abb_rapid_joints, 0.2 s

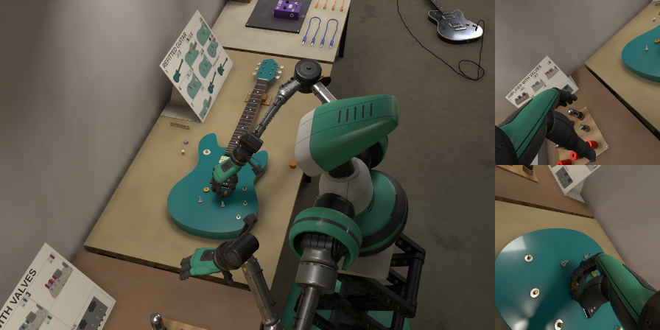R joints 126 41 -109 122 73 -50 48, 475 -3 58, 0 -1 -100, 74 67 -1, 11, tips 14 34 124, 24 59 125, 6 60 124, -10 41 57, -21 40 52. L joints 0 70 73 127 92 -113 20, 336 416 258, 0 0 -100, -100 0 0, 96, tips 15 12 123, 21 -106 124, 4 -106 125, -13 -107 122, -28 -104 102. Torso joints 141. Base. Camera -24 992 1400, 26 -62 -74, -93 -36 -3
T_ROB_R: MoveAbsJ [125.5,40.7,-108.9,122.4,72.9,-50.0,48.1], vmax, fine, tool0;
T_ROB_R: g_MoveTo 10.6;
T_ROB_R: Set_thumb [14.2,33.7,123.6];
T_ROB_R: Set_index [23.6,59.1,124.7];
T_ROB_R: Set_middle [6.2,59.5,124.4];
T_ROB_R: Set_ring [-9.7,40.7,57.0];
T_ROB_R: Set_little [-21.4,40.5,51.6];
T_ROB_L: MoveAbsJ [0.3,70.2,73.3,127.4,92.2,-112.9,19.9], vmax, fine, tool0;
T_ROB_L: g_MoveTo 96.0;
T_ROB_L: Set_thumb [15.0,12.0,123.1];
T_ROB_L: Set_index [21.1,-105.7,124.2];
T_ROB_L: Set_middle [4.0,-106.2,125.3];
T_ROB_L: Set_ring [-12.5,-106.9,121.5];
T_ROB_L: Set_little [-28.2,-104.4,102.2];
Set_torso [141.3];
Set_base [0.0,0.0,0.0];

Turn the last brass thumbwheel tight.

T_ROB_R: MoveAbsJ [126.4,32.8,-108.9,123.9,62.8,-67.6,84.4], vmax, fine, tool0;
T_ROB_R: g_MoveTo 0.2;
T_ROB_R: Set_thumb [16.1,41.7,121.4];
T_ROB_R: Set_index [23.0,57.7,124.3];
T_ROB_R: Set_middle [6.1,56.7,123.0];
T_ROB_R: Set_ring [-9.8,40.9,56.7];
T_ROB_R: Set_little [-21.4,41.5,50.7];
T_ROB_L: MoveAbsJ [0.0,69.8,73.0,127.6,91.8,-112.6,19.7], vmax, fine, tool0;
Set_torso [143.5];
Set_base [-0.1,-0.1,0.0];
